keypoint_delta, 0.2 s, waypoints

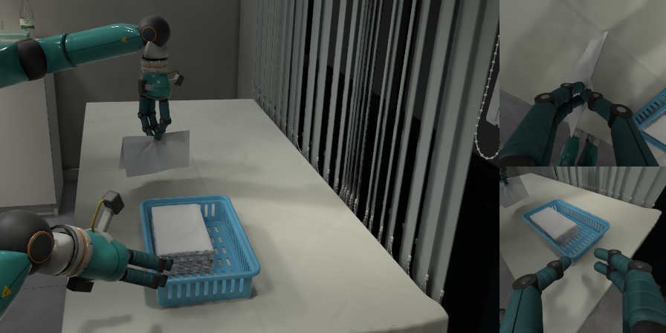R -131 438 689, 44 54 72, 85 0 -52, 33, tips 0 -26 145, 12 24 146, -12 24 146. L -203 437 1258, 0 100 0, 71 0 -70, 0, tips 0 6 147, 12 -5 148, -12 -5 148. Camera 1315, 2 38 93, 100 -4 0

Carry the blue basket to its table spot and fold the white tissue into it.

R500500500496501502504501498t500500500i500500500m500500500 Lt500495498i500505498m500505498
